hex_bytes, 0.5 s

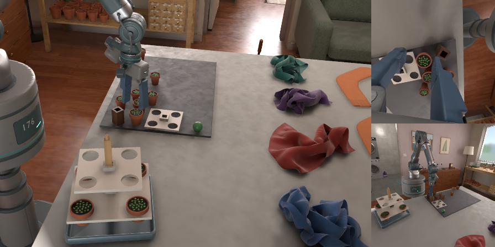R -154 723 1162, -9 100 -1, -82 -7 57, 58. Base. Camera 1679, 3 57 82, 100 -5 0

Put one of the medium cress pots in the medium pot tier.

72D8658827FB7B48425B9800800800
